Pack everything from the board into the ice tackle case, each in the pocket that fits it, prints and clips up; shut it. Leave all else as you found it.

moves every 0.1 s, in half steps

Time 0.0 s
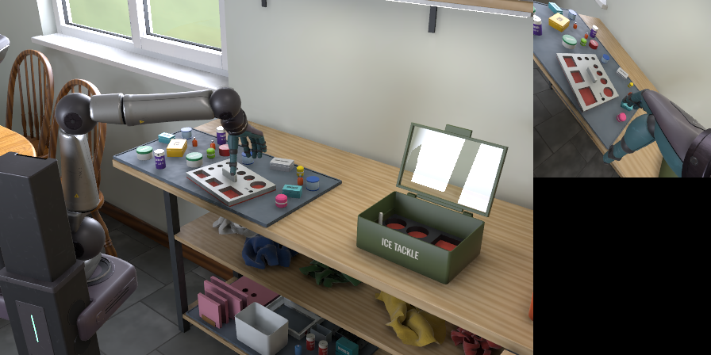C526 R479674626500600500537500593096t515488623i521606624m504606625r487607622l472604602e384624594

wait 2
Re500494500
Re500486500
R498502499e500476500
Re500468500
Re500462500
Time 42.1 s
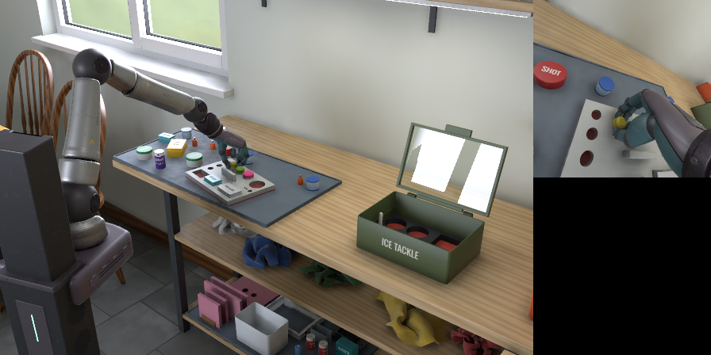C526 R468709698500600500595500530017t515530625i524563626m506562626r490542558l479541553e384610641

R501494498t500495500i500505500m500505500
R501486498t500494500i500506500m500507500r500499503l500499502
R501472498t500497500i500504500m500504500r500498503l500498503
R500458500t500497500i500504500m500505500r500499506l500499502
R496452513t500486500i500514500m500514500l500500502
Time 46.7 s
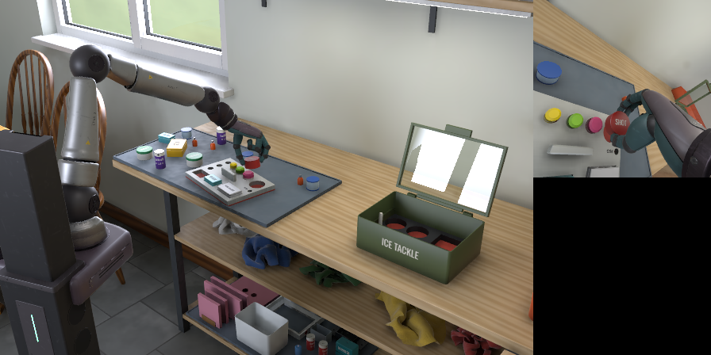C526 R485695674509599486595495530040t515519624i524575626m506574625r490541557l478541551e385605631

R515546461
R506538481
hold
R499508496
hold
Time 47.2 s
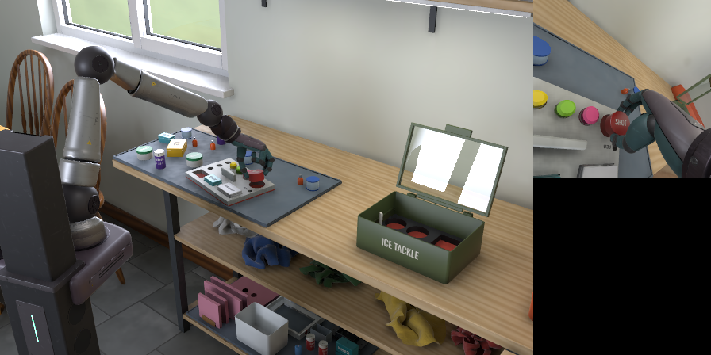C526 R487702669511598484595495530040t515519624i524575626m506574625r490543556l478541551e387607634

hold
hold
R498510501495500494500
R496518505492500491500
R496520505
R497514503
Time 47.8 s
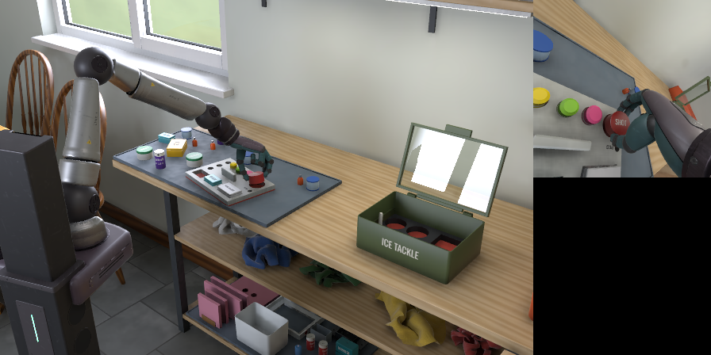C526 R487704670513597482595493531040t515519624i524575626m506574625r490543556l478541551e386609638

R498508501
R495504503
R497504503
R498506499503498503500
R502510494510498507500
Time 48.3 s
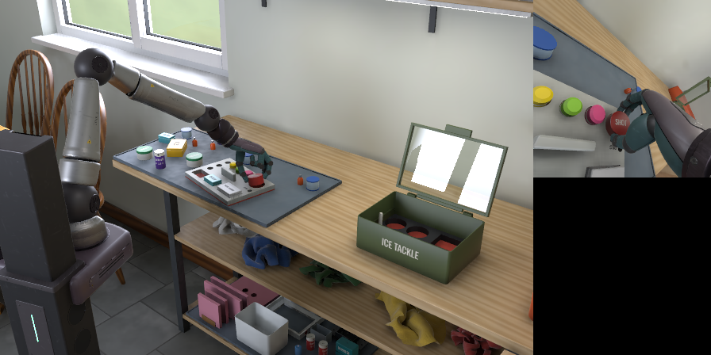C526 R486706670514597481595492531040t515519624i524575626m506574625r490543556l478541551e385610639

R505512491517500513500
R508510488522500517500
R508508488522500517500
R505502491518500511500
hold
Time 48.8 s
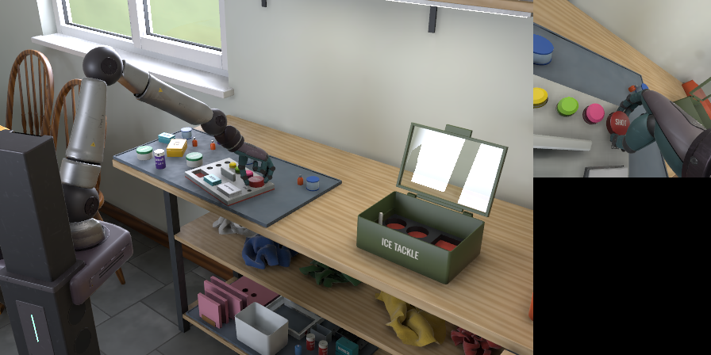C526 R487709669505600493595498531040t515519624i524575626m506574625r490543556l478541551e394607630

R501500498
hold
hold
hold
R499502498t501507499i500496499m500497499
Rt499500500i500500501m500499500
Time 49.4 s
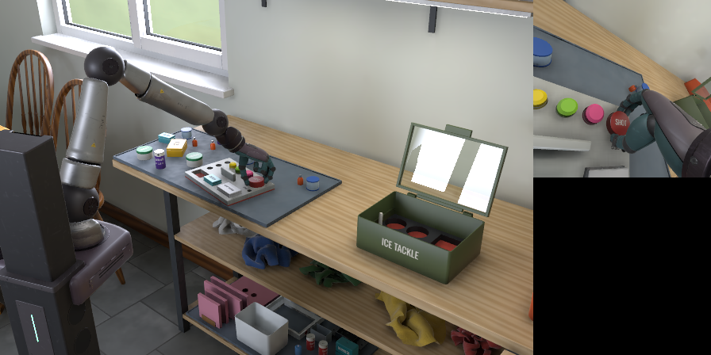C526 R487709669503600496595498530041t515518624i524575626m506574625r490543556l478541551e395606629

Rt500498500i500502500m500502500
R499500498t500496500i500504500m500504500
R499496496t500494500i500506499m500506500r500499502l500499501
R499488498t501502500i500497499m500499500r500497510l501498509
R501472498500498500500t501509499i500492499m500494499r500498508l501498508
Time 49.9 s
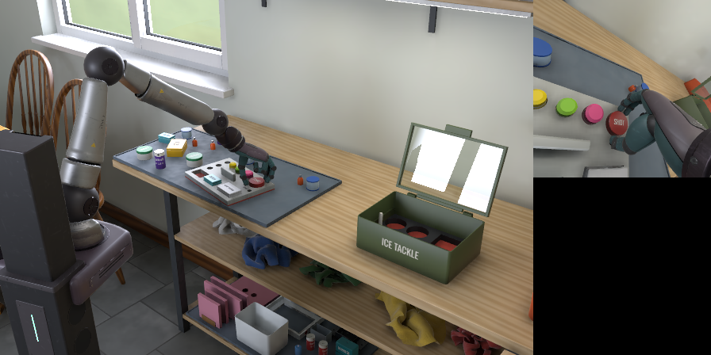C526 R487708669503600495595498530047t515516624i524578625m506578625r490540561l479539555e395606629

R504454499500496500500t501517498i499489499m500490498r500500503l501500503
R524446503502488501500t501515497i499492499r500500497l500500498
R548450506503482503500t501511498i499494499m500494499r500500497
R589462515503474503500t500507499i500495500m500495500r500500497l500500498
R621476520503468503500t499493502i501503501m500502501r500500505l500500504
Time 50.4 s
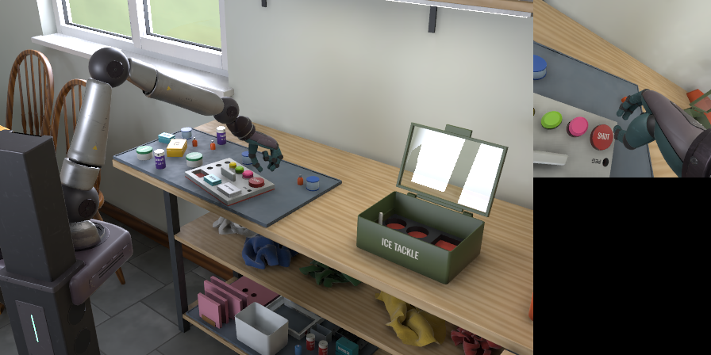C526 R496699671502600497591499541017t516534622i523566624m506567624r490540560l479540555e399605623

R635492522503466503500t499498502i500500501m500500501r500500504l500500503
R629506521505468504500t499492502i501502501m500501501r500500505l500500504
R604522515505472504500
R574536511506476502500m500500501
R540538505504482501500
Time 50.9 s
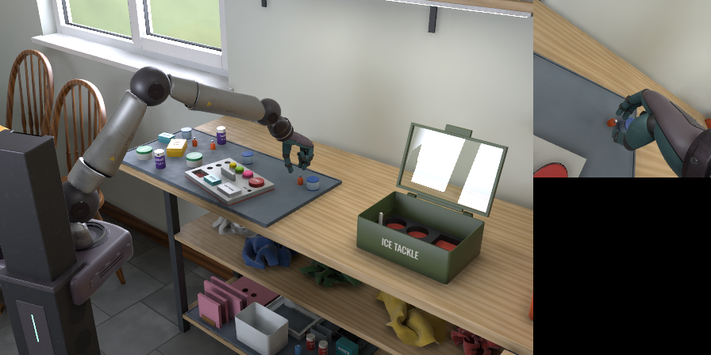C526 R519702675500600499581500559027t515526624i524568625m506568625r490540566l478539559e424617619

R518532503
R504518501
R498510499
hold
hold
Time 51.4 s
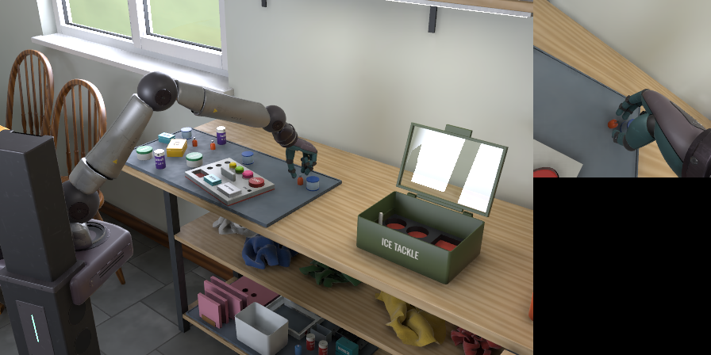C526 R520706675500600500579500561028t515525624i524568625m506569626r490540566l478540559e428620618

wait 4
R496498499
hold
hold
hold
R499514502t500501500i500499500m500499500
R501528502t500503500i500497500m500496500
R501536502t501504499i499498499m500498499
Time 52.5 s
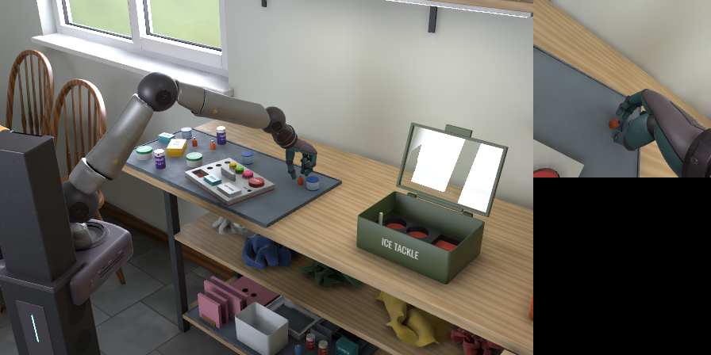C526 R520707675500600500579500561027t515526624i524568625m506568626r490540566l478540559e429620618

R500528500t500504500i500495500m500495500
R498516499t500503500i500495500m500495500
R498508499t500502501i500497501
Rt500503501i500495500m500495500
R498502499t500503500i500495500m500495500
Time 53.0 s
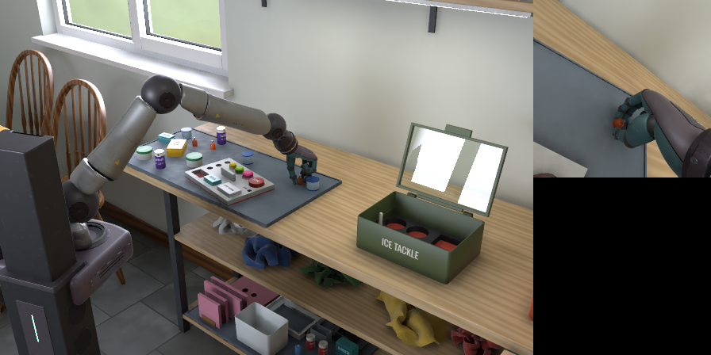C526 R520712676500600500579500561015t515531624i524562626m506561625r490540566l478540559e430622619

Rt500505500i500494500m500495500
R499498498t500501500i500498500m500499500
R499496498t500506499i499498499m500498499
R499494498t501510497i499496498m500496498r500500497l501500498
R498492499t501513496i499495498m500495497
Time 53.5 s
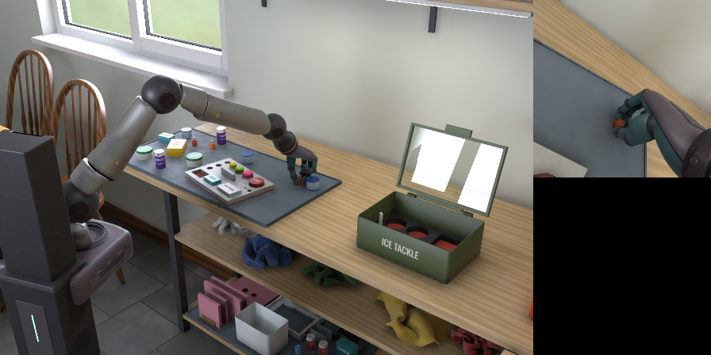C526 R521712676500600500579500561011t515532625i524559626m506558626r490540565l479539559e430622619

R496486499l501500497
R494468500t501512496i498493498m500493497r500500497
R482450505l500500498
R448434520500498500500r500500497l500500498
R408428538500496500500
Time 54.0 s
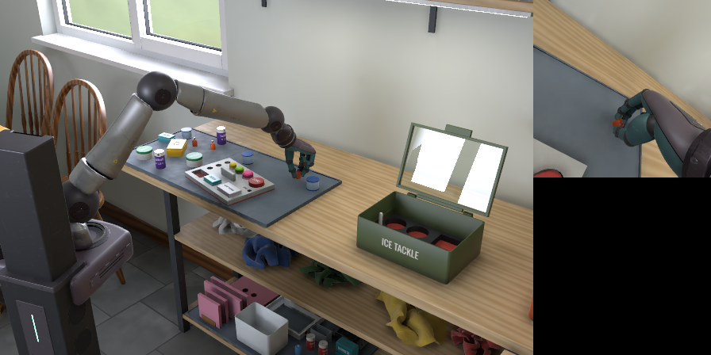C526 R519707676500600500579500561010t515533624i524558626m507558625r490540561l479540556e427619619

R370438554r500500497l500501498
R349452563500496500500
R339468566r500501497l500501498
R337478566500496500500
R337486567i499493498l500501498
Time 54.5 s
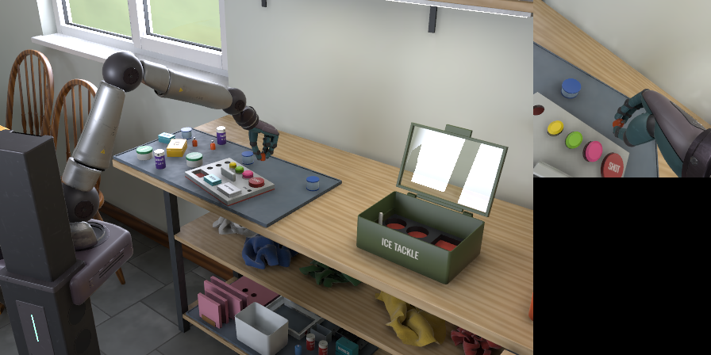C526 R489696690500600500577500563010t515533624i523558626m507558625r490541557l479541553e406607621

R339492566500496500500r499501499
R353504562499496502500
R370516552499496502500
R403534539r500502499
R435546525
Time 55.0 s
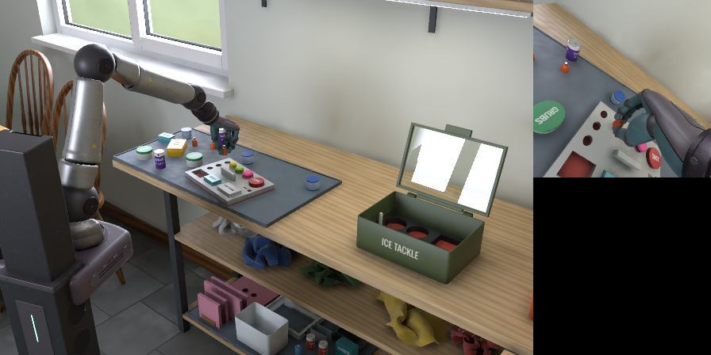C526 R462697701500600500576500565010t515533624i524558626m507558625r490542556l478542551e390603624

R465546513500498500500
R486538504
hold
hold
hold
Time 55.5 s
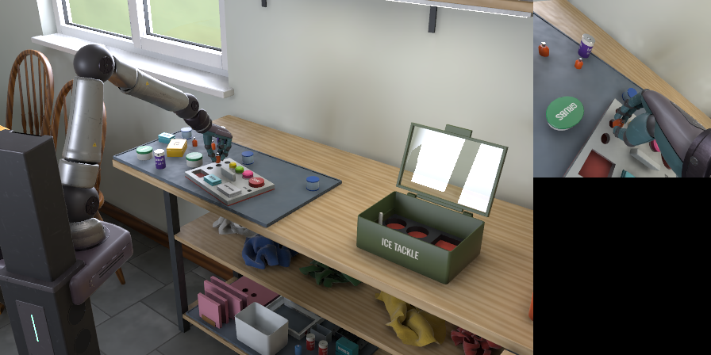C526 R456705704500600500575500566010t515533624i524558626m507558625r490543556l478542551e389604627

R499500498
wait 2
R501508502500498500500
R505516506
R505520506
R503516503
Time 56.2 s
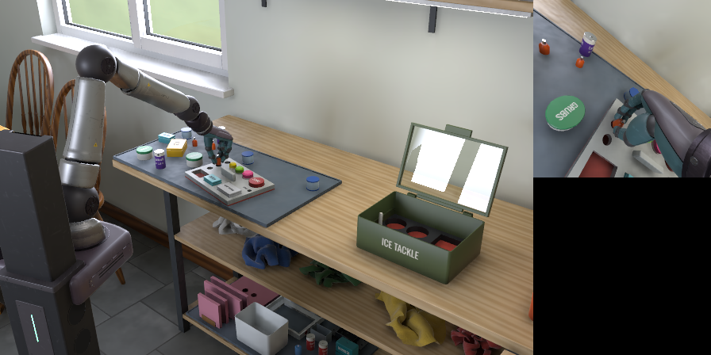C526 R456707705500600500574500567010t515533624i524558626m507558625r490543556l478542551e390605629

R500510500
R499508498
hold
hold
R501500498
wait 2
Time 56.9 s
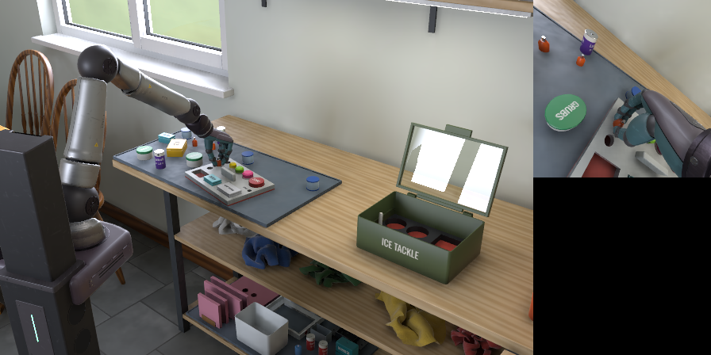C526 R456709705500600500574500567010t515533624i524558626m507558625r490543556l478542551e391606630

hold
Rt501509498i499495498m499495498
R501502498t500503499i500498499m500498499
Rt500499500i500501500m500501500
R499498498t500497500i500504500m501504500
R499494498t500495500i500506500m500505500
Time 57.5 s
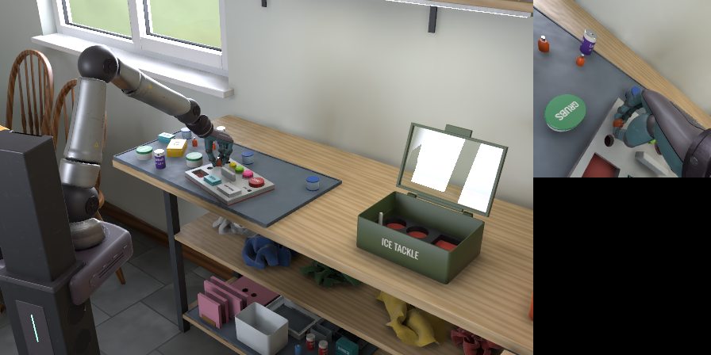C526 R456709705500600500574500567014t515531624i524560626m507560625r490543556l478542551e391606630

R499488498t500494500i500509500m500508500r500498504l500499501
R501474498t500497500i500506500m500505500l501498505
R499460502500504500500t500497500i500506500m500505500r500498507l500499504
R495452524500516500500i500502500r500500504l500499503
R488450551500528500500r500500502l500500502
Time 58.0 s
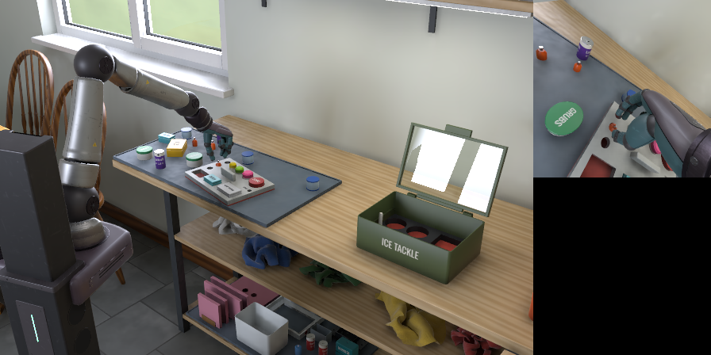C526 R456704706500600500576500565027t515526624i524568626m507568625r490541562l478540555e389605628

R478458591500540500500r500500502
R470470625500546500500l500500502
R467484643501548498500r500500502
R467496644501546498500r500500502l500500502
R469508630501542498500
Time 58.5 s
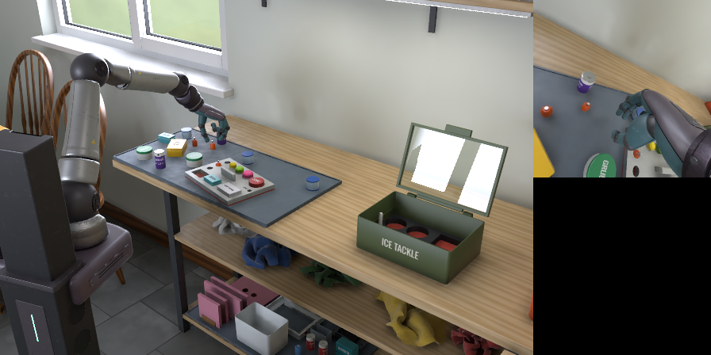C526 R451698730500600500592500539028t515525624i524568626m507568625r490541564l478540558e379615648

R472516611500540500500l501500501
R479528579500536500500r500499501l501500501
R487534552500530500500
R492534527500520500500l500499501
R499528510
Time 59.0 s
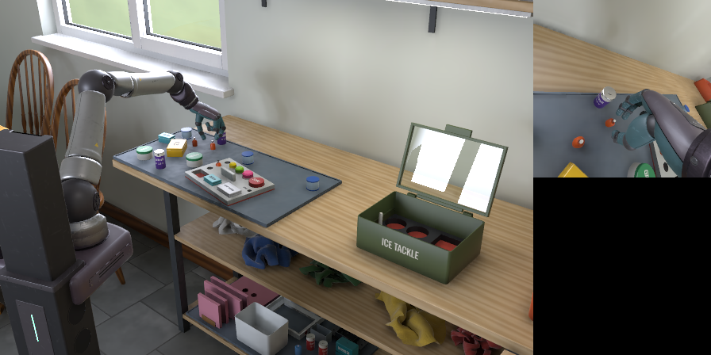C526 R446704747500600499599500514028t515525624i524568626m507568625r490540566l479539560e378631664

hold
R503508497
hold
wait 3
R503498497
hold
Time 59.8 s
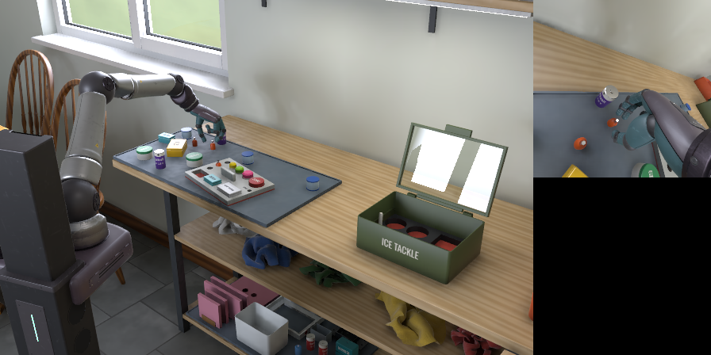C526 R447706747500600499599500514028t515525624i524568626m507568625r490540566l478539560e378633665

hold
R506514500t500501500i500499500m500499500
R508530502
R507536504t500505499i499497499m499497499r500500499l501500499
R503530503t500505500i500495500m500495500r500501500l501500500
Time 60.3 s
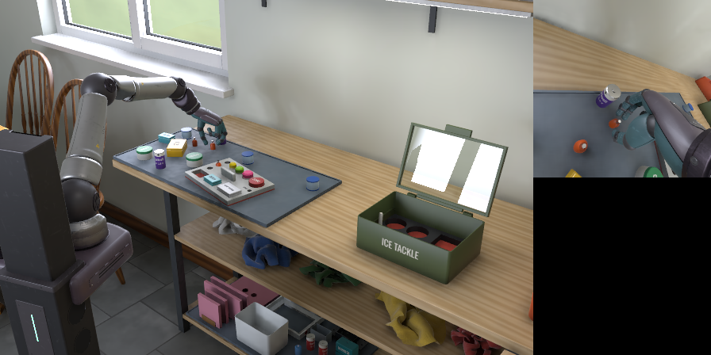C526 R448709748500600499599500514026t515526624i524567626m507567625r490540566l478539560e378634667

R502516501i500495500m500495500r500501500
R501508498t500503500i500496500m500496500
R501504496t500504500i500495500m500495500
Rt500504500i500495500m500495500
Rt500504500i500495500m500495500r500499500
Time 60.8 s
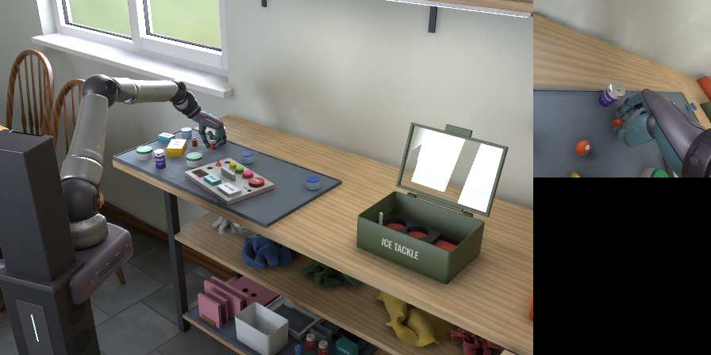C526 R448712748500600499599500514014t515532624i524561626m506560625r490541566l479539560e379635667

R501498498t500499500i500501500m500495500
R501498498t500504499i499497499m500499499
R501496498t501509497i499496498m500497498r500500498l500501498
R501494498t501512496i499494498r500500497l500500497
R501486496t501509498i499496499
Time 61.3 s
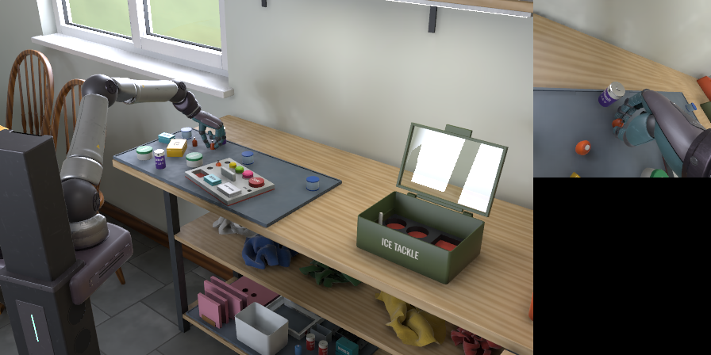C526 R448712748500600499599500514011t515533624i524559625m507558625r490540565l479539558e379635667

R502470492500504500500i499495499r500500497l501500497
R508454479500508500500t501508498m499496498r500500497
R520442443500518500500i499494498l501501498
R536440404502526501500r500500497l500500498
R549450373500530500500t501509497l500500498e495430446
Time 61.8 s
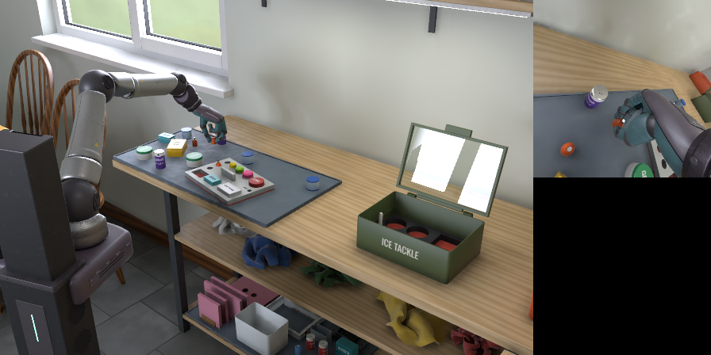C526 R450705743500600499600500508010t515533624i524559626m506558625r491540561l479540555e378630663

R555464360500528500500t501510497r500500497l500500498
R553480361500528500500t501511497i499494498m500496498l500501498
R547494374500528500500i499493498m500495498r499501498
R538510398500526500500l500501499
R527524427498522499500l500501499
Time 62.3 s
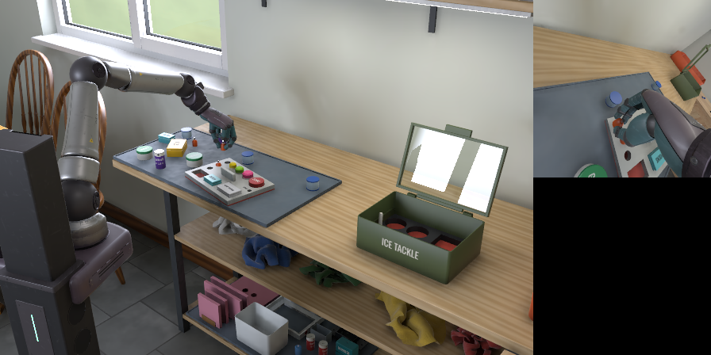C526 R460699715500600500599500485010t515533624i524559626m506558625r490540557l479540552e377618653

R517532457498514499500r500501499
R508530479498508499500
hold
R501508498t502512497r500502499
hold
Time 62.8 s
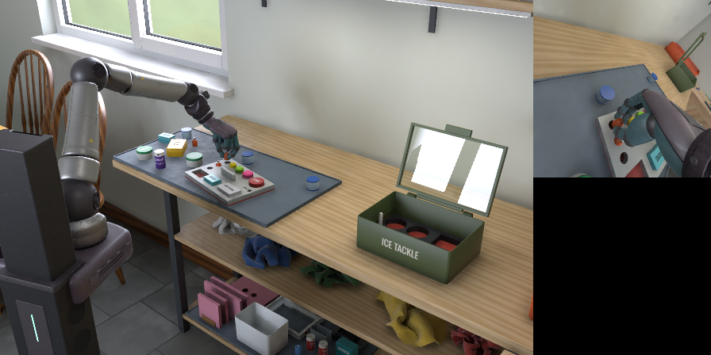C526 R463705710500600499598500479010t515533624i524559626m506558625r490541556l478541551e377619654

hold
hold
hold
R501506498
R501512498
R501518498502500501500
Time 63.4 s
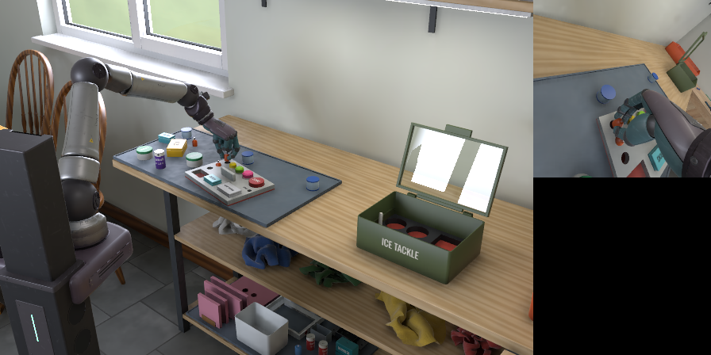C526 R463706710500600499598500479010t515533624i524559626m506558625r490543556l478541551e377620655

R501516498
R501514498
R501512498
hold
hold
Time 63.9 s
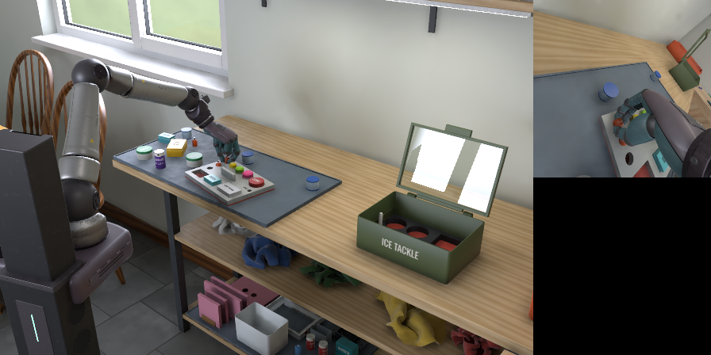C526 R463709710500600500598500479010t515533624i524559626m506558625r490543556l478541551e377621656

hold
Rt501509497i498495498m500497499
R501502498t500503499i499498499m500499499
R501500498t500499500i500501500m500501500
Rt500497500i501503500m500503500
R501494498t500495500i500505500m500505500
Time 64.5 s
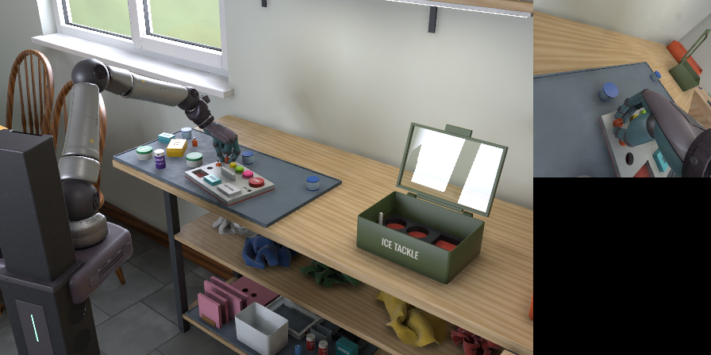C526 R463709710500600500598500479012t515532624i524560626m506559625r490543556l478541551e377621656

R501486498t500498500i500503500m500502500r500499502l500499502
R501468498500496500500t500492500i500508500m500508500r500498503l500498502
R493448502501490498500t500487500i500514500m500515500r500498506l500498505
R469432527500472500500r500500504l500500504
R438428557500456500500r500500503l501500503
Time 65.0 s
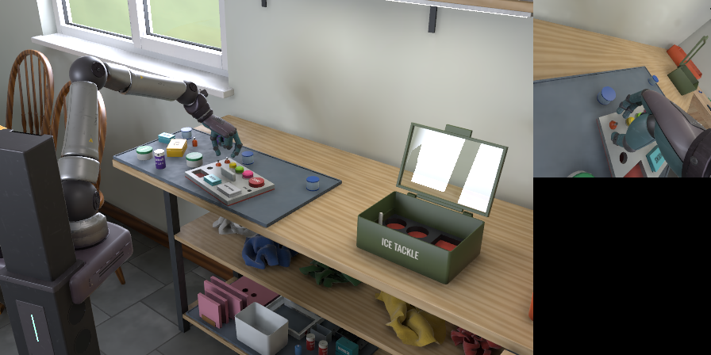C526 R462704710500600500598500482035t515521625i524572626m506572625r490541560l478539555e376618653

R406442589500444500500r500500502l501500502
R385460609500440500500r500500502l500500502
R379478617500440500500r500500502l500500502
R376488618500440500500r500500502l500500502
R377494616500436500500r500500502
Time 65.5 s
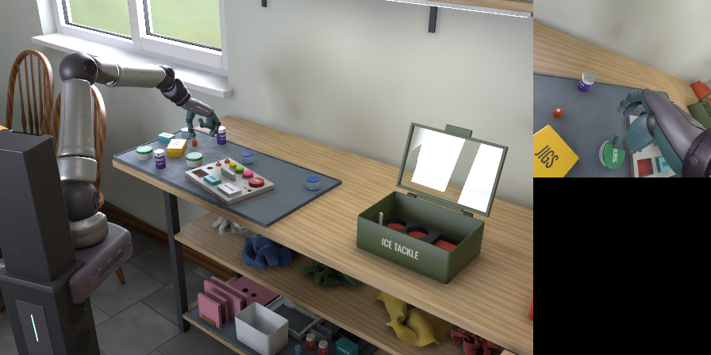C526 R440694732500600500597500525046t515516624i524577626m506577625r490541564l478539559e372615649

R374496618500434500500i499500500
R374500620502436501500r500499501
R374506618502442501500
R386518607502446501500
R403528591501450502500
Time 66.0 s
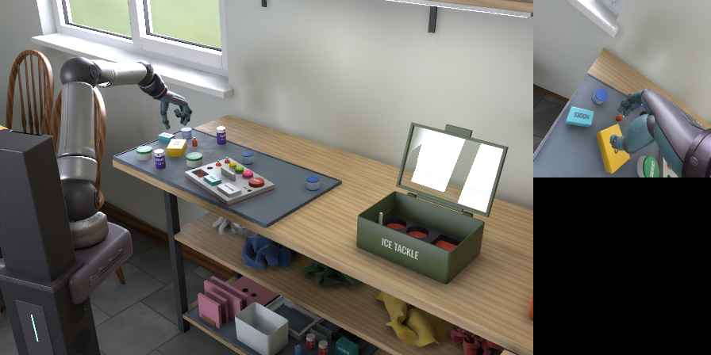C526 R416694755501600499579500561046t515516624i523577626m506577625r490540566l479539559e370620655

R431540565501454502500
R455546541501462502500
R478544519502474501500
R490536505
R498522499
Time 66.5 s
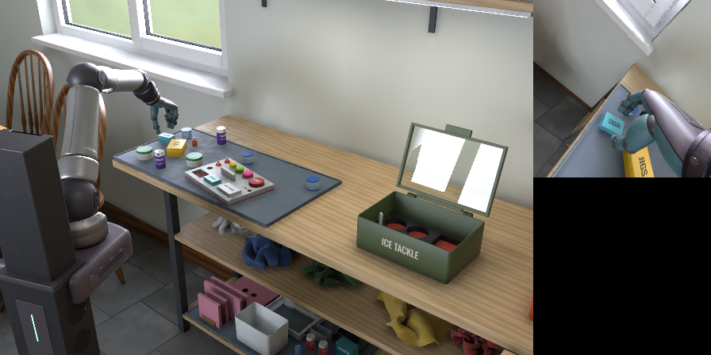C526 R404703767500600499559500581046t515516624i523577626m506577625r490540566l479539559e373625660

hold
hold
hold
hold
R508504500500496500500
R513512504500492500500t500502500i500499500
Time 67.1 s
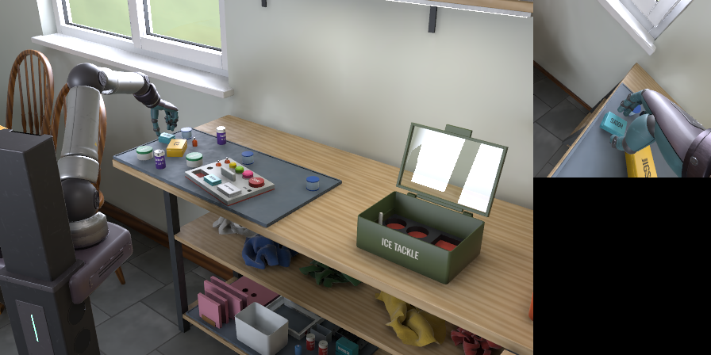C526 R404705767500600500558500582046t515516624i523577626m506577625r490540566l479539559e373625660

R513522504500492500500t501506500i500497500m500498500r500500499l500500499
R510528501t500503500m500497500r500500501l501500500
R502526499t500504500r500501500
R501520496t500504500i500495500m500496500r500500501l500500501
R501512498i500494500m500495500
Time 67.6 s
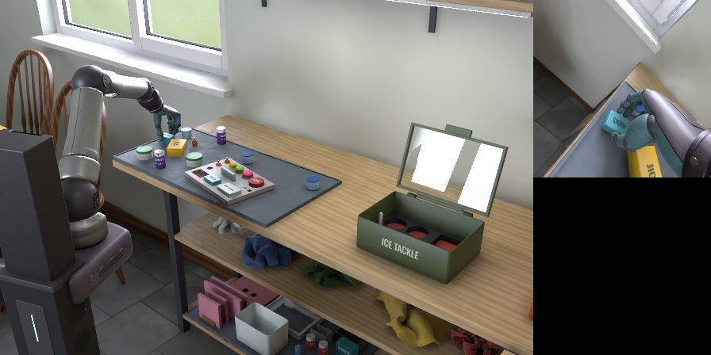C526 R405710768500600500555500584038t515521624i523574626m506574625r490540566l479539559e375627662

R501506496t500504500
Rt500504500i500494500m500495500
R501502496t500499500i500499500m500495500
R501500498t500503499i500498499m500499499
R501498498t501508498i500496499m500498499r500500498l501500498
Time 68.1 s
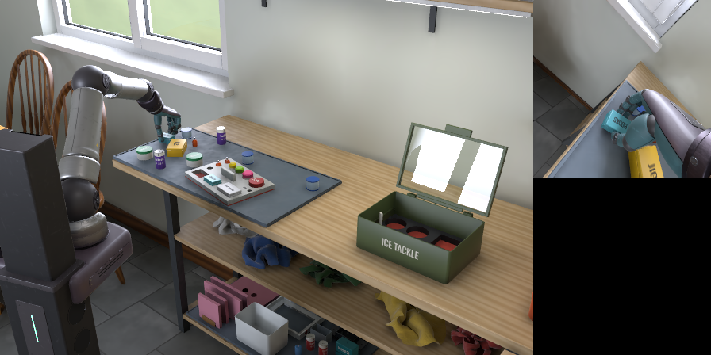C526 R405711768500600500555500584031t515522624i523569625m506569625r490540566l478539560e375627662

R501494498t501514497i500495499m500498499r500500497
R501486496m500496499l501500497
R504468493i499494499m500495499r500500497l501500497
R507448483501504498500i499493498r500500497
R523434448501510496500r500500497l500500498
